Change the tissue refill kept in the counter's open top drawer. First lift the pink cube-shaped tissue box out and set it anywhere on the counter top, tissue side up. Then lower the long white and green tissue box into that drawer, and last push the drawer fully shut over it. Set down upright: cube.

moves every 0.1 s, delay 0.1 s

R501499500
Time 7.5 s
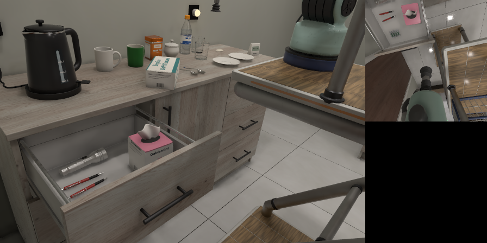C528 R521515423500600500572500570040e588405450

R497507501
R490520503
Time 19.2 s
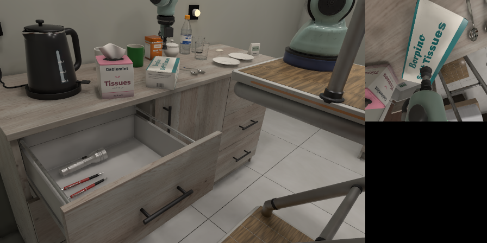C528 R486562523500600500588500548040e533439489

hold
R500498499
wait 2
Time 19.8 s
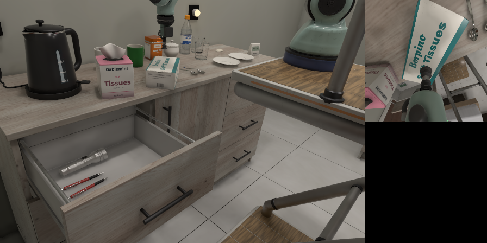C528 R486562523500600500587500548040e533439489

R502526500500500500460
R502530500
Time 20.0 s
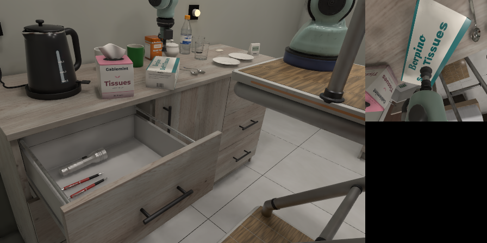C528 R486568523501600500587500548040e531443490

R501527500
R500521500
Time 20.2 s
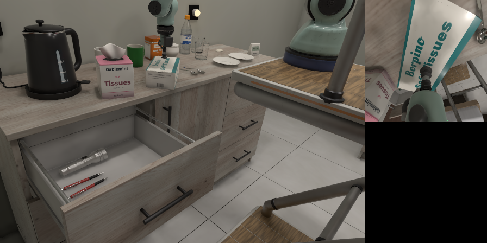C528 R486575523501600500587500548000e528447491

R501515500
R501507499
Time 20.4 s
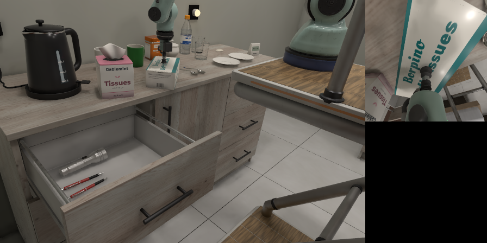C528 R486578523500600500587500548000e526450492

hold
R501502500
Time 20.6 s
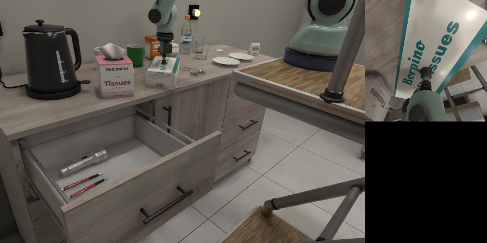C528 R486578523500600500588500548000e526450492

hold
R501500500e502500504
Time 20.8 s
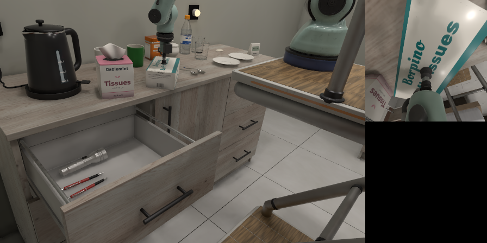C528 R486578523500600500588500548000e526450492

R501494499
R502486498
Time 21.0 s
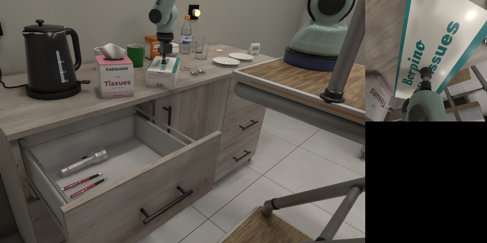C528 R486578523500600500587500548000e527449493

R505475492
R509470484
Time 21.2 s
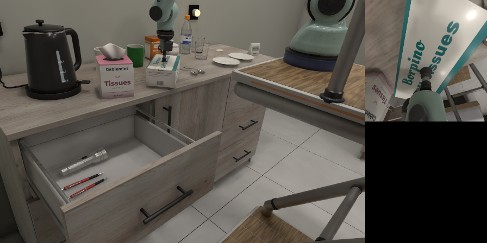C528 R487573522500600500587500548000e529445491

R511478479
R511490479
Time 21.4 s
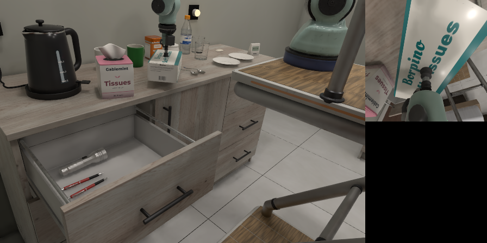C528 R489568518500600500588500548000e532440487

R508497487
R503498495
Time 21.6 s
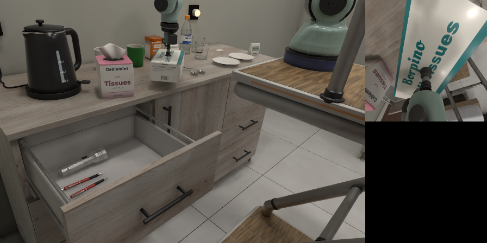C528 R491567514500600500588500548000e532439485

hold
hold
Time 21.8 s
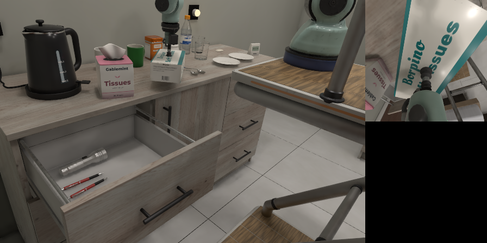C528 R491567514500600500588500548000e532439485

R505499485500498500500
R510499470500495500500
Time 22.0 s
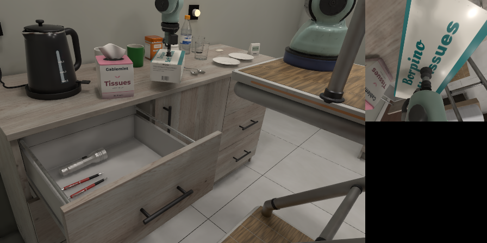C528 R492568512500600500587500549000e532438484

R514498458500490500500
R517498451500485500500
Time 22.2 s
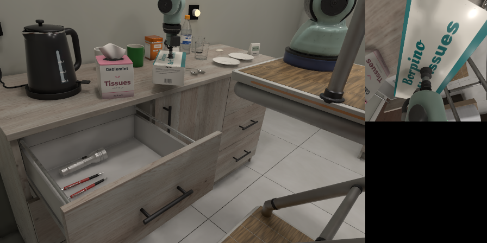C528 R495567503500600500583500555000e533436478

R518498447500484500500
R518499447500484500500
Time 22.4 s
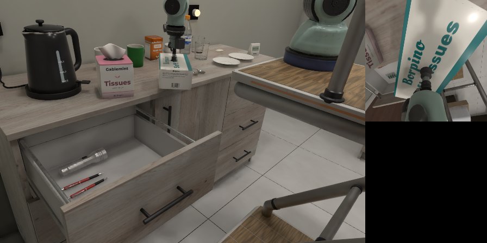C528 R498567491500600500576500565000e535433471

R516501447500483500500
R512502447500483500500
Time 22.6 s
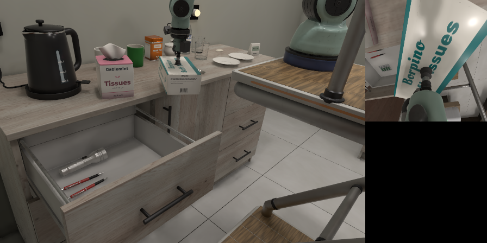C528 R502568480500600500566500575000e536432463

R507505447500484500500
R501509447499484500500
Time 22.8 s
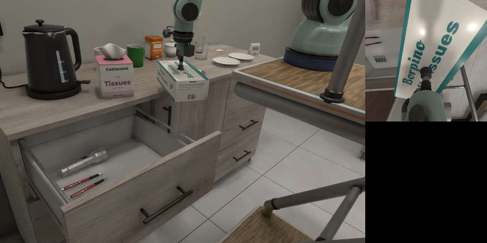C528 R504569468500600500557500583000e536432455

R492514449499483500500
R484518453500483500500
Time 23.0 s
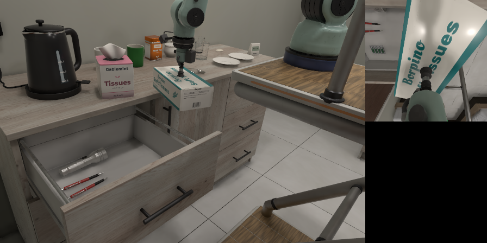C528 R502572457500600500545500589000e534435448

R476521458500484500500
R471524463500485500500
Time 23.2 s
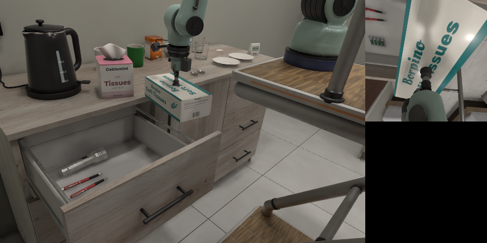C528 R497577447501600500534500594000e531440442

R469528467500488500500
R471532470500493501500
